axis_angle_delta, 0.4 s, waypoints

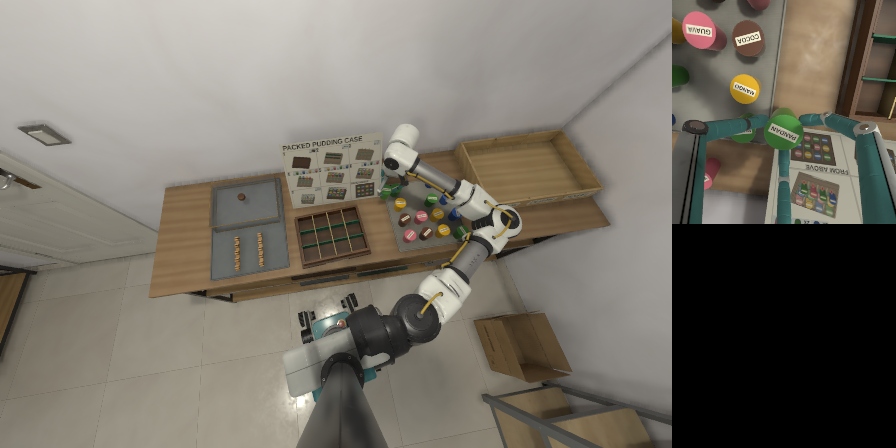R 526 -395 131, 0 0 -100, 52 86 0, 43, tips 0 -29 198, 24 14 199, -24 14 199. Base. Camera 99 -30 980, 37 -12 -92, -32 -95 0

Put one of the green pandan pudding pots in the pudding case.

position: -0.2 16.8 0.0; rotation: 0.04 0.01 1.00 9.5; gripper: 2.9; thumb: 0.0 0.9 -0.2; index: -1.3 -0.7 -0.4; middle: 1.3 -0.8 -0.4
base: 0.0 0.0 0.0
